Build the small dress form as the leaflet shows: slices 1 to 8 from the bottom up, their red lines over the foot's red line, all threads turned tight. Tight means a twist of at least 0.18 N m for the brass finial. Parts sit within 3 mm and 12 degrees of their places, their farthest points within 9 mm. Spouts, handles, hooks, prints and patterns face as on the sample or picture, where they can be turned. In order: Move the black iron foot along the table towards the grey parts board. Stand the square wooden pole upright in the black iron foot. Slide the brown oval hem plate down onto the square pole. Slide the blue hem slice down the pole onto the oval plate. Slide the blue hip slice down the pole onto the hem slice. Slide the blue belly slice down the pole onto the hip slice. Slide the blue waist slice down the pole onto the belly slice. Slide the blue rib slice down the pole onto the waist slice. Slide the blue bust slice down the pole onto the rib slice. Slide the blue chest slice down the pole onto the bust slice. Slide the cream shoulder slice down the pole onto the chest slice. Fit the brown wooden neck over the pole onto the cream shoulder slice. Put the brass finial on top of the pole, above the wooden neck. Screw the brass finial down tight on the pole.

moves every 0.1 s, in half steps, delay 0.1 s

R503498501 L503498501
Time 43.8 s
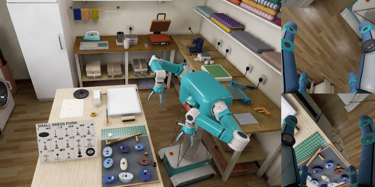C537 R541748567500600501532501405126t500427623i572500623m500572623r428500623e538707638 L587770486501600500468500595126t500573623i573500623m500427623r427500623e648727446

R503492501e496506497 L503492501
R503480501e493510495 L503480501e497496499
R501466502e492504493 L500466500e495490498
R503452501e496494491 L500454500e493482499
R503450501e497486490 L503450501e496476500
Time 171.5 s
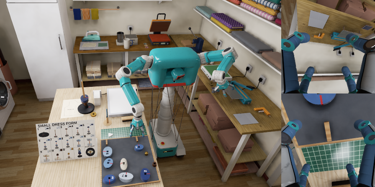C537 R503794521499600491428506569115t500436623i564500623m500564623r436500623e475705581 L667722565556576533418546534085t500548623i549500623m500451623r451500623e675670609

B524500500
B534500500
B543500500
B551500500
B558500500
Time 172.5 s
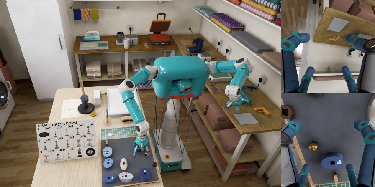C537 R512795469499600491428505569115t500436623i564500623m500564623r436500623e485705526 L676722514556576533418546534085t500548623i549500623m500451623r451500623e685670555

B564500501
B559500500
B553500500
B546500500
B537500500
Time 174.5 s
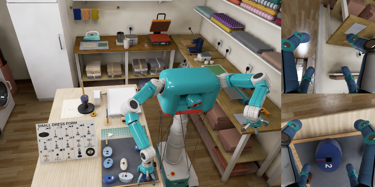C537 R518803432499600491428505569115t500436623i564500623m500564623r436500623e490709489 L684722473556576533418546533085t500548623i549500623m500451623r451500623e692670518

R501526502t500513500i488500500m500488500r512500500
R499514503i488500500m500488500r512500500
Rt500508500i489500500m500489500r511500500
Rt500504500i495500500m500499500r499500500
R500498500t500503500i496500500m500501500r499500500
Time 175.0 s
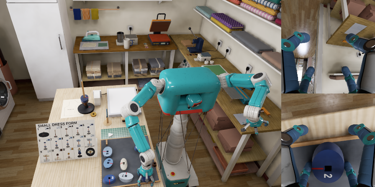C537 R518809432499600491428506569092t500448623i551500623m500554623r446500623e491712488 L684722473556576533418546533085t500548623i549500623m500451623r451500623e692670518

Rt500494500i497500500m500495500r505500500
Rt500498501i491500500m500488500r513500500
Rt500504501i485500499m500481500r519500500
Rt500509500i484500498m500479499r521500499
Rt500507500
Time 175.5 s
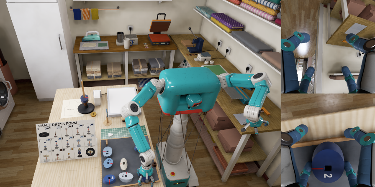C537 R518809432499600491428505569089t500450624i539500623m500552623r447500623e491712488 L684722473556576533418546533085t500548623i549500623m500451623r451500623e692670518

Ri495500499
Ri499500500m500481499r519500499
Rt500497499i516500502m500495500r506500500
R502498499t500497499r507500500
Rm500494500r508500500
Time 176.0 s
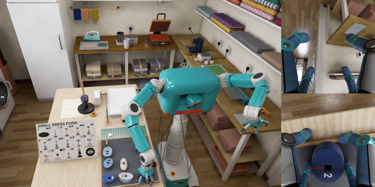C537 R518809432499600491428505569086t500453623i539500623m500553623r446500623e492712488 L684722473556576533418546533085t500548623i549500623m500451623r451500623e692670518

Rm500492500r509500500
Rm500490500r510500500
Rm500489500r511500500
R499492503r512500500
R499482503m500488500r513500500
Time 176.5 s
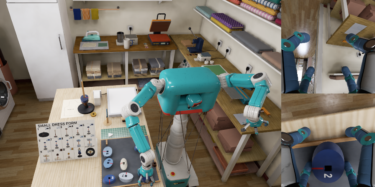C537 R518809432499600491428505569088t500452623i548500623m500553623r447500623e491712488 L684722473556576533418546533085t500548623i549500623m500451623r451500623e692670518

R498460501m500487500r514500500
R496438502m500486500r515500500
R482424504m500485500r516500500e481454516
R460422509m500484500r516500500
R432424516502498499500m500483500r517500500
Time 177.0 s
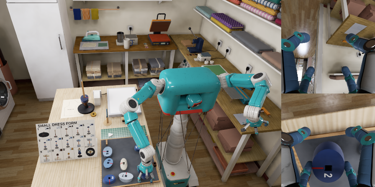C537 R515795432499600491428506569088t500452623i548500623m500553623r448500623e486703493 L684723473556576533418546533085t500548623i549500623m500451623r451500623e692670518

R407426520m500482500r518500499
R393428522500498500500m500481499
R391430523500498500500m500480499r519500499
R391430523m500479499r520500498
R390430521500498500500
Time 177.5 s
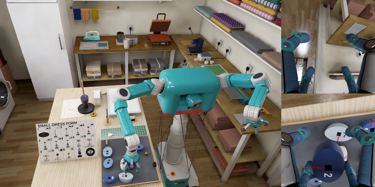C537 R490777437500600492427505568087t500452623i548500623m500553623r448500623e472696508 L684722473556576533418546533085t500548623i549500623m500451623r451500623e692670518

R391430523m500478498r521500498e474478546
R390430526500498500500m500477498r522500498
R394432530m500476498r523500498
R400436541501498502500m500475498
R410438554m500475497r524500497
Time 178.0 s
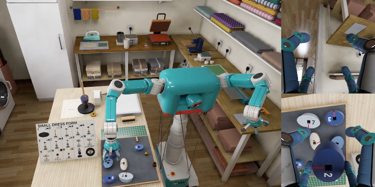C537 R461759444500600492426506567087t500452623i548500623m500552623r448500623e466692520 L684722473556576533418546533085t500548623i549500623m500451623r451500623e692670518

R418440570500498500500m500474497r525500497
R428444585500498500500m500473497
R437448598500498500500r526500497
R442450607500498500500m500472496r527500496
R444450608500496500500
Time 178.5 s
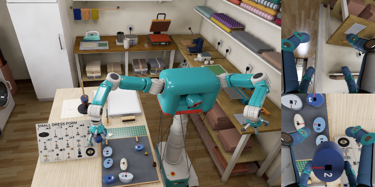C537 R441745465501600492424506565087t500452623i548500623m500552623r448500623e458691542 L684722473556576533418546533085t500548623i549500623m500451623r451500623e692670518

R444450608m500471496r528500496
R445452610502498499500m500470495e493516580
R446452607r529500495
R448456602500498500500m500469495r530500495
R458462586
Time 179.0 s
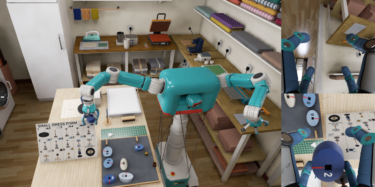C537 R426732493501600492423506564087t500452623i548500623m500552623r448500623e457694563 L684722473556576533418546533085t500548623i549500623m500451623r451500623e692670518

R471474559m500468494r531500494
R483484533m500467494
Rr532500494
R499496503m500466493
Rr533500493
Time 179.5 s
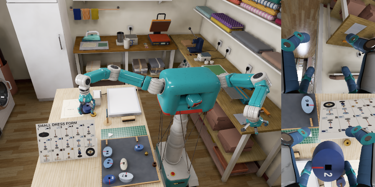C537 R420728504501600492423506563087t500452623i548500623m500552623r449500623e457694567 L684722473556576533418546533085t500548623i549500623m500451623r451500623e692670518

Rm500465493
Rm500465492r534500493
Rm500464492
Rm500463492r535500492
Rr536500492 B499500500
B498500500
Rm500462491r537500492 B496500500
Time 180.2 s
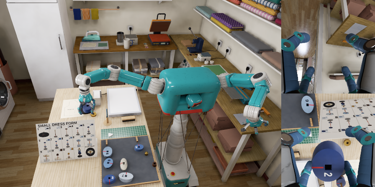C537 R421728504501600492423506563086t500452623i548500623m500551623r449500623e457694568 L684722473556576533418546533085t500548623i549500623m500451623r451500623e692670518

B495500500
B495500500
Rm500461491r538500491 B495500500
B494500500
B493500500
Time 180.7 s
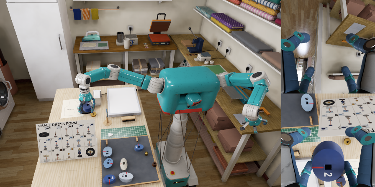C537 R420728507501600492423506563086t500452623i548500623m500551623r449500623e457694571 L683722476556576533418546533085t500548623i549500623m500451623r451500623e691670521

Rm500460491r539500491 B492500500
B491500500
Rm500459490 B491500500
Rr540500491 B490500500
B490500500
